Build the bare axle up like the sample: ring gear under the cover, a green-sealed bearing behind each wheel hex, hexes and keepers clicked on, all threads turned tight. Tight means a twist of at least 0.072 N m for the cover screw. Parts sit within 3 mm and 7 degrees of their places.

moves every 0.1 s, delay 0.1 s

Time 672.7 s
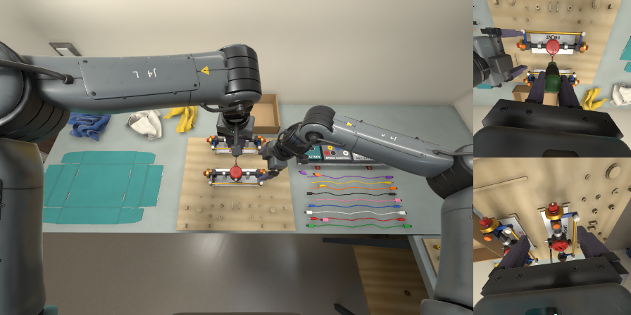C565 R525662318466594500499500400094e610580281 L500628323500600501401500516028e436538290 E500566

L499504501500550500500e503488495
L499503501500558500500e504488495
L500503500500559500500
L500503499501559500500e507486493
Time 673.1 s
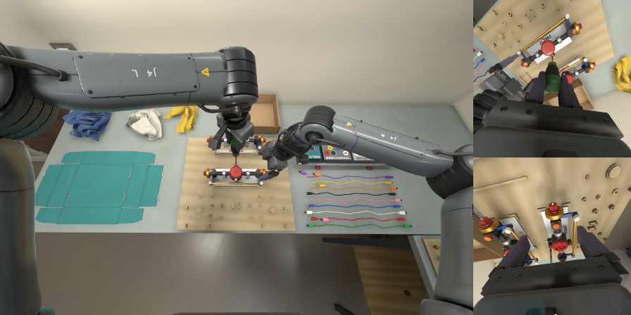C565 R525663318465594500499500400094e610580281 L500628324502600500435501576028e438534289 E500566

L500503499501559500500
L500503500501559500500e509486492
L500503500501559500500
L500503499501558500500e512486491
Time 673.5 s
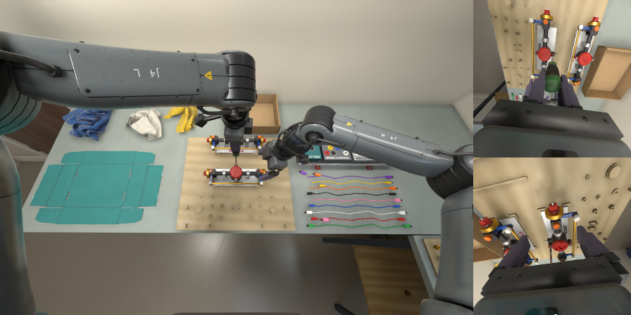C565 R525662318465594500500500400094e610580281 L500628324501600499519501598028e441528285 E500566

L500504500501559500500
L499504500501559500500
L499504500501559500500e514486490
L500504499502559500500e512490492
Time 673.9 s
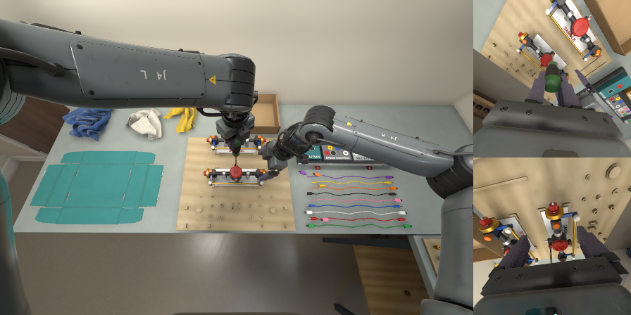C565 R525662318465594500499500400094e610580281 L500628324500600498593500536028e448520280 E500566

L500504500501559500500e505497497
L500504500501559500500e501501500
L499504500501559499500e498503502
L499504500501559499500e499501501
